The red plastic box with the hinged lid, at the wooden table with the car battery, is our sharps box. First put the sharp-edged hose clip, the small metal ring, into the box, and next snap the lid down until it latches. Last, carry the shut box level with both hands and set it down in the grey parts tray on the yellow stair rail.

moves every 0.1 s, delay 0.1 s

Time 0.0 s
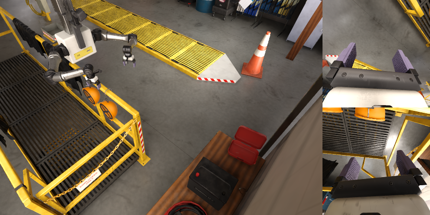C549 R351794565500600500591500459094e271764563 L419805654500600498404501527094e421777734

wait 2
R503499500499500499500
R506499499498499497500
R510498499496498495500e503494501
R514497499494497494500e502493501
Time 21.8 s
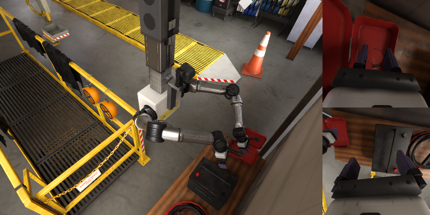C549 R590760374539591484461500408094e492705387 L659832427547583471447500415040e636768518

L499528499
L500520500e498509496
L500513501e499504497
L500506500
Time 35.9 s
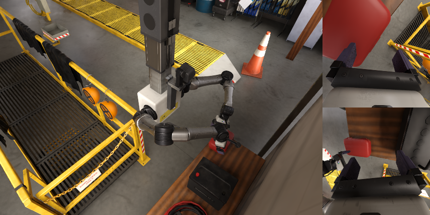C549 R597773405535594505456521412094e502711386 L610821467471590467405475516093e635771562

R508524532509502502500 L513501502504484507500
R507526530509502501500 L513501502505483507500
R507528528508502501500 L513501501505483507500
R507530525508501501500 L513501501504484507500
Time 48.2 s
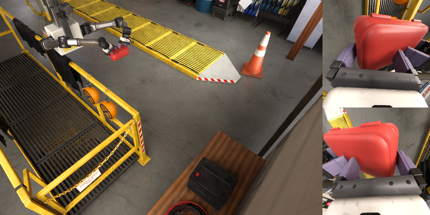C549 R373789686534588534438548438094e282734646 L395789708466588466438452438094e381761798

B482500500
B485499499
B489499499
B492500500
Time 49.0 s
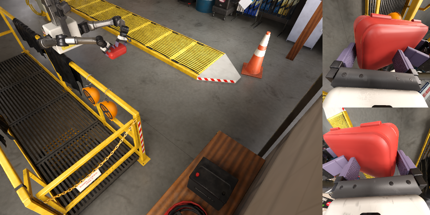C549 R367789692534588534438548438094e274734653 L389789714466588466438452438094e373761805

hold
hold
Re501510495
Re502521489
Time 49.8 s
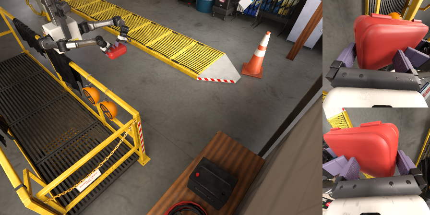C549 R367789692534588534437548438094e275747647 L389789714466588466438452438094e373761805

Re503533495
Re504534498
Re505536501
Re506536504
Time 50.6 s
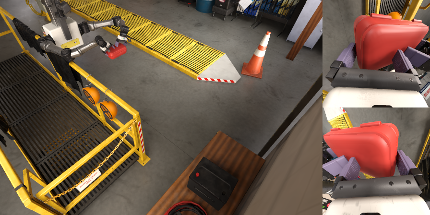C549 R366789693535588533435548441094e277767646 L389789714465588467436452440094e373761804

R498499510502509498500 L497499494498510502500
R498499511502511498500 L497499494498512502500
R498499513502513498500 L497500494498514502500
R497498513501514498500 L496500493498515502500
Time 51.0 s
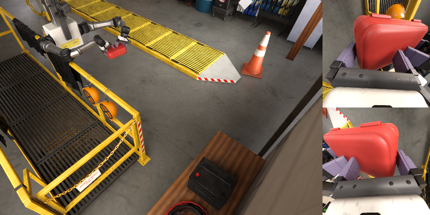C549 R364789696539588528428548450094e276767645 L390789714460588472428452450094e374761801

R497498513501514498500 L496499493499515502500
R498499513502514497500 L495499494499514502500
R499500513502514497500 L495500494498514502500
R500499513501514498500 L495500493499515503500
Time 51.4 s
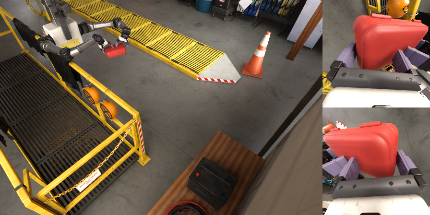C549 R361789701545588517418548469094e276764645 L390789712455588482418452468094e375761793

R500498512501514498500 L494500493499515503500e502496483
R501499511501514497500 L494500493499515502500e501498486
R501499512501514497500e505499508 L493500494499515502500e501500486
R501499512501514497500 L493501495499514503500
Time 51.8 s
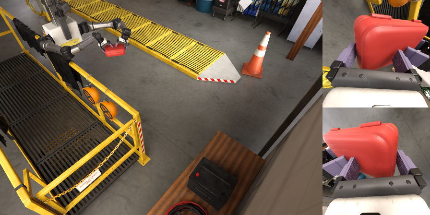C549 R360789705547588507413548487094e278761648 L390788710453588492413452487094e376760786

R502499511501514497500 L493500495499514503500
R503499510500514497500 L492500494499515503500
R503499510500514497500 L492500494500514503500
R504499509500513497500 L492500496500513503500
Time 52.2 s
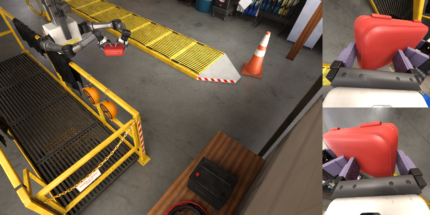C549 R358789710548588498412548503094e280760652 L389789709452588501412452503094e376760782

R504499507500511497500 L492500496500512503500e499496491
R505499504500509497500 L493500496500510503500e499492491
R505499502500506497500 L493500497500507503500e499493495
R505499501500504497500 L494501499500504503500e500496496
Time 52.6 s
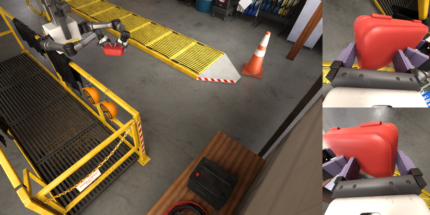C549 R358789713547588491413547516094e283759656 L389788707453588509414452516094e376758777

R505499500500503497500 L494500500500503503500e500498498
Le500498499
hold
hold
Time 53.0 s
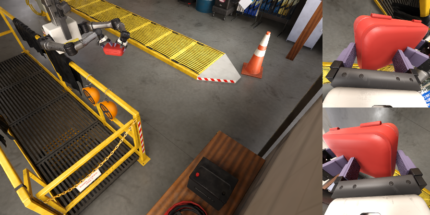C549 R358789714546588490414547519094e283759658 L388788707453588510414452519094e376756776

hold
B500500502
B500500509
B499500519
B499500531
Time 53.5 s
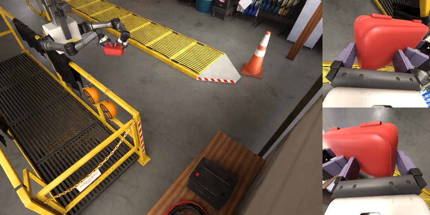C549 R359789716546588490414547517094e284759658 L389788710453588509414452517094e375756778

B498500542
B498500552
B497500560
B497500567
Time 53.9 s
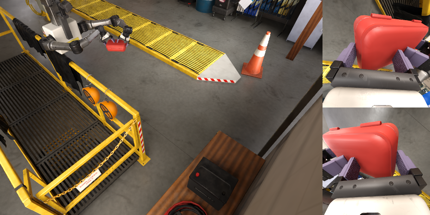C549 R361789734547588497412547505094e294759666 L392788732452588502412452505094e370756796

B497500572
B497501575
B496501577
B496501577
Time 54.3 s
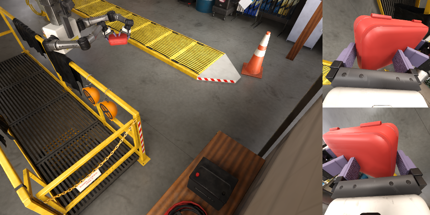C549 R360789764547588507413547485094e309759682 L390788769453588492413452486094e355756825

B497502575
B497501570
B497501565
B498502558
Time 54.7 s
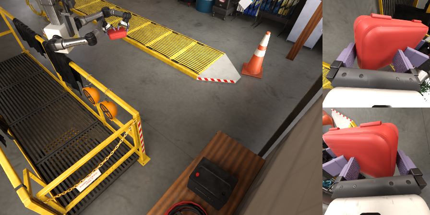C549 R352789793544588518419547466094e321759702 L381788805456588481419452467094e333756852

B499501549
B499501540
B499501529
B499500517
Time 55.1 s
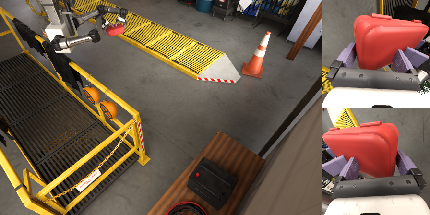C549 R344789811541588524424547455094e327759717 L371788826459588475424452455094e316756868

hold
hold
hold
hold
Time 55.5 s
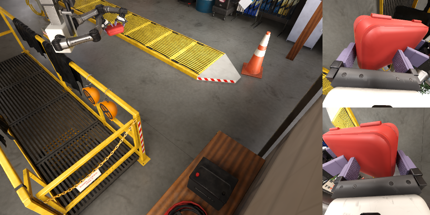C549 R343789812541588525425547454094e328759720 L369788829459588475425452454094e312756870

hold
hold
hold
B500500503
B500500512
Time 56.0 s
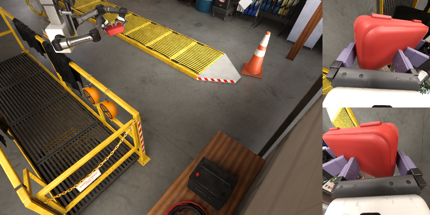C549 R343789813540588525425547454094e328759720 L369788829459588475425452454094e312756870

B499501523
B499501535
B498502546
B498502554
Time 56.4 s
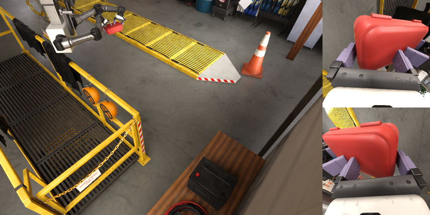C549 R337789822538588528429547448094e329759727 L362788841462588471429452448094e304756875

B498502562
B498502569
B498503573
B498503575
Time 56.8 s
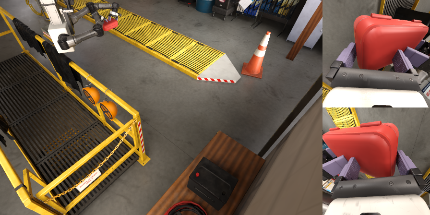C549 R317789845531588536443547433094e331759753 L337789869469588463443452433094e270756891

B498503576
B498504576
B499504573
B499503568
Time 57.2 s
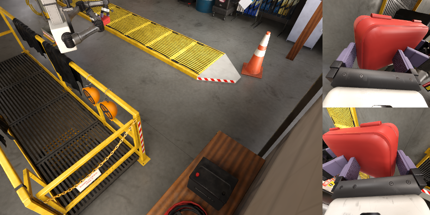C549 R295789863523588541458547423094e328759772 L310789890477588458458452423094e244756897

B499502561
B499502553
B499502545
B500502535
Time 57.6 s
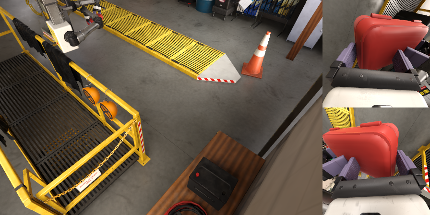C549 R273789873515588545472547416094e322759791 L283789903485588454472452417094e215756898

B500501523
B500500512
hold
hold
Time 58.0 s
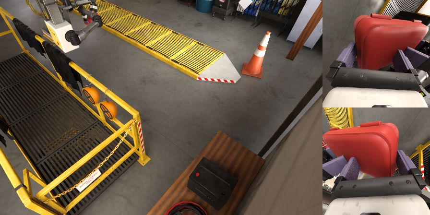C549 R266789876513588546477547415094e318759799 L273789906488588454477452415094e204756897

hold
hold
B500500501
B500500507
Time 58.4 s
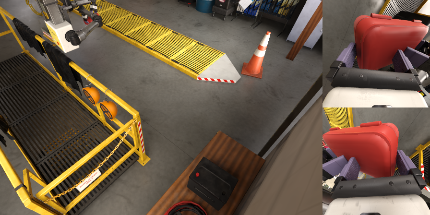C549 R266789876512588546477547415094e318759799 L274788906488588454477452415094e204756897

B500501517
B500502529
B500502541
B500502550
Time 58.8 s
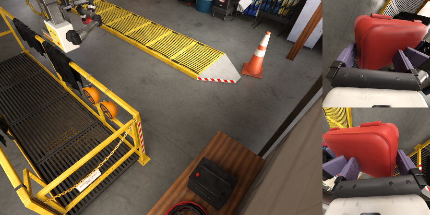C549 R255789880509588547484547413094e314759807 L261788910492588453484452414094e192756895

B500503558
B500503565
B500504571
B501504575
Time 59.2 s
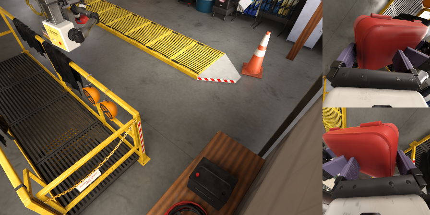C549 R233789884501588547499547412094e305759819 L233788915500588452499452412094e172756890

B501504577
B500504577
B501503575
B502503571
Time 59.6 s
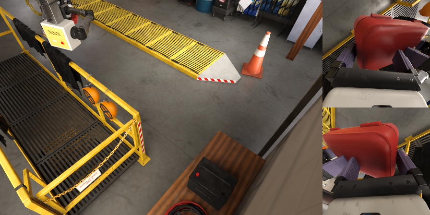C549 R201789883490588546520547414094e286759837 L194788913511588453520452414094e140756874

B501503566
B501503560
B501502552
B501502542
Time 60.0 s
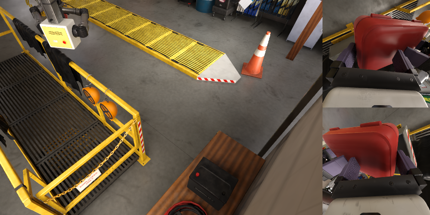C549 R175789877481588543536547420094e267759849 L163789905520588456536452420094e117756856

B501501531
B501501520
hold
hold
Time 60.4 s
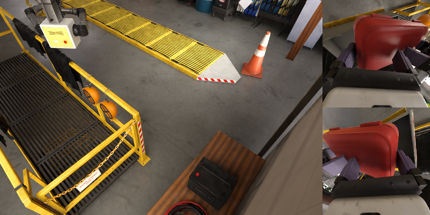C549 R165789873477588542543547423094e257759854 L150788900524588458543452423094e107756845

hold
hold
hold
R498500508503499502500 L502501498498499498500
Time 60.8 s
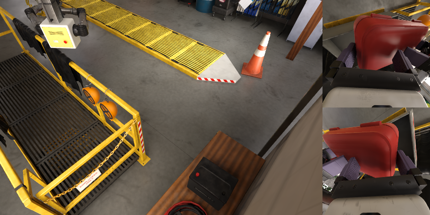C549 R166789873477588542543547423094e257759854 L151788900523588458542452423094e107756845

R498501511503497502500 L500503500498497498500
R497503515502495502500 L498505503497495498500
R497504518502493502500 L496505505497493498500
R497505521502491502500 L495506507498491498500
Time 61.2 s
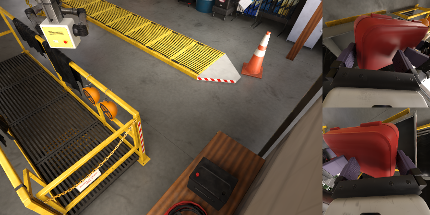C549 R165790876475588540547547426094e258760854 L149790902526588459547452426094e107756845

R496507524502489502500 L493508508498489498500
R496507525502489502500 L493508509498489498500
R496506523502490503500 L495507508498490498500
R496504519502492503500 L497506506498493498500
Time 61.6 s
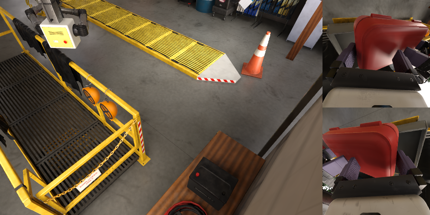C549 R165793884469588535559547434094e259763855 L144793907532588464558452435094e107758845

R496503515503495502500 L499505503498495498500
R496502511503497502500 L501503501498496498500
R496501509502498502500 L503502500
R497499507502499502500
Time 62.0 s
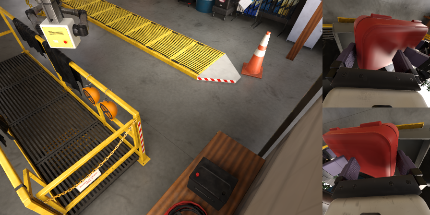C549 R164795889466588532564547439094e259765855 L142795910535588467564452440094e107759846

L505500497498500498500
hold
hold
hold
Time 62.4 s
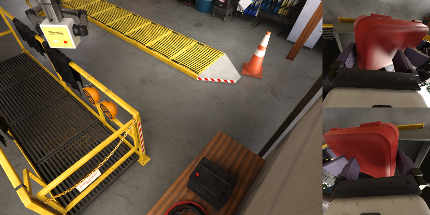C549 R164795889466588532564547440094e259765855 L142795910535588467564452440094e107759846

R497499504
B500500501
L505500497 B500500504
B500500506
B500500508
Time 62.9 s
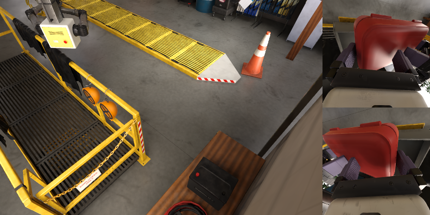C549 R164795889465588532565547440094e258765855 L141795910535588468564452440094e107759845

B500500510
B500500512
B500500513
B500500514
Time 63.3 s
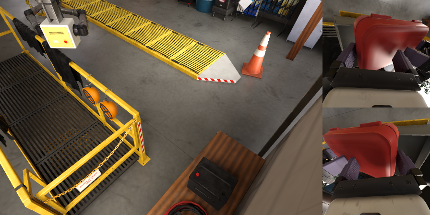C549 R160795887464588531566547442094e255765856 L136795907536588469566452442094e104759841

B500500516
B500500517
B500500517
B500500516
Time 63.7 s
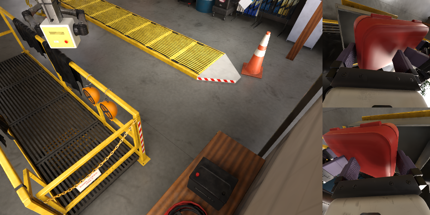C549 R154795884463588529569547445094e251765857 L129795903538588470569452446094e100759836

B500500516
B500500516
B500500516
B500500515
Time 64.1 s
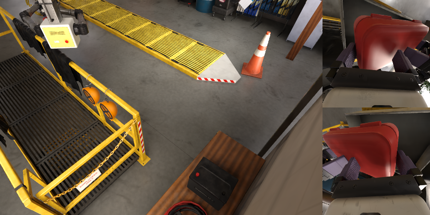C549 R147795880462588527572547449094e246765859 L122795898539588472571452449094e096759830

B500500513
B500500511
B500500510
B500500508
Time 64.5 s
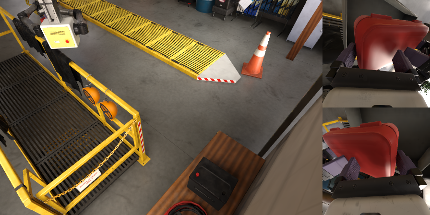C549 R142795877460588526574547452094e241765860 L116795893541588474574452452094e093759823

B500500506
hold
B500500501
hold
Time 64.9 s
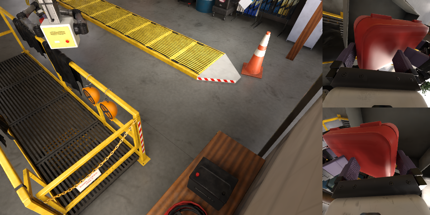C549 R140795875460588525575547453094e240765860 L114795892541588475574452454094e092759822

hold
R500500500502502503500 L511500497499503497500
R506500497502504503500 L517500495499505497500
R512500494501507503500 L525501493498507497500
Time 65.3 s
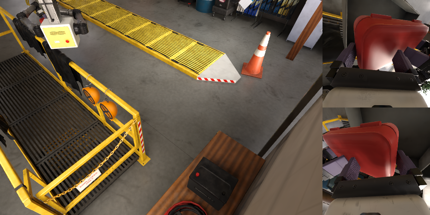C549 R141795875460588526574548452094e240765860 L115795891541588474573452452094e092759822

R515501491501509502500 L529503493498509498500
R515509491502510502500 L530510493499510498500
R513519493502508502500 L527519493499509497500
R507528496501505502500 L519528493498505497500
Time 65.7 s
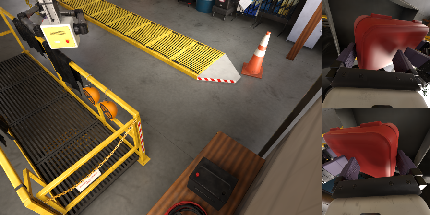C549 R149798870464588531567548443094e246765862 L125798890537588470567452443094e093760823

R501533501 L510534495
R497535504 L505537497498501498500
R497535504 L505536498
R497530504 L506532498
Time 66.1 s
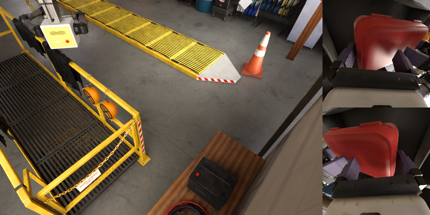C549 R151815868465588531565547441094e248776863 L127814889536588468565452441094e094768824

R497525504 L505526497
R497518504 L505520497
R497513504 L505515497
R497506504 L505508498
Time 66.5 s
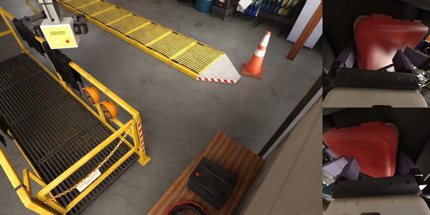C549 R151823868465588531565547441094e248780862 L128823889536588468565452441094e094771824

hold
hold
R497500504 L505501497
R497502504 L505503497
R497503504 L505505497
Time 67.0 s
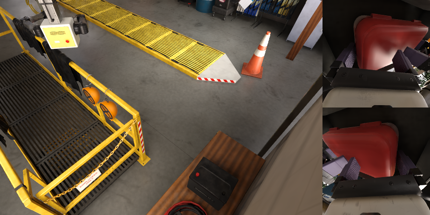C549 R151825868465588531565547441094e248782862 L128824889536588468565452441094e094772824

R496503504 L505505497
R496503504 L505505497
R497503504 L505505497
R497504504 L505505497
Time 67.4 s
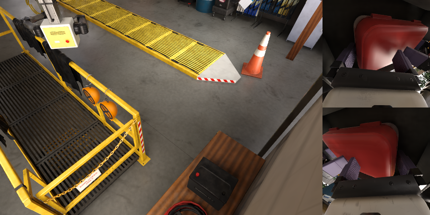C549 R151826868465588531565547441094e248782862 L128826889536588468565452441094e094773824

R500500500500500500500 L500500500500500500500
hold
hold
hold
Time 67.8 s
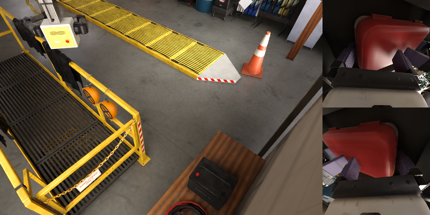C549 R151826868466589531566546441094e248782862 L128826889535588469566453441093e094773824

hold
hold
R502491498 L498491501
R503480497 L497480503
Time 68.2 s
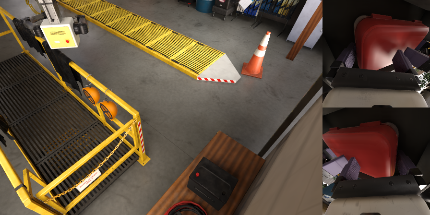C549 R151826868465588531566547441094e248783862 L127826889536588468565452441094e094773824

R503468497 L496468504
R503460498 L497460503
R503455497 L496454503
R504453497 L496453504
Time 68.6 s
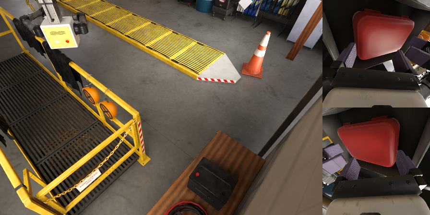C549 R152808866465588531565547441094e249773864 L126808890536588468565452441093e094766825

R504455496 L496455504
R504460496e501474500 L496460504
R503471497 L497470503
R502481499 L499481502
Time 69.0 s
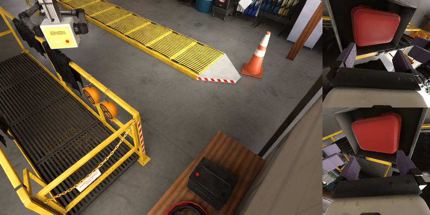C549 R154792865465588531565547441094e250765864 L124792892536588468565452441093e096760826

R501492499 L500492500
hold
R500500500
hold
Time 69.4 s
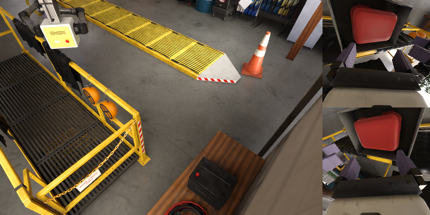C549 R154789865465588531565547441094e250762864 L124789892536588468565452441093e097757826

hold
hold
hold
hold
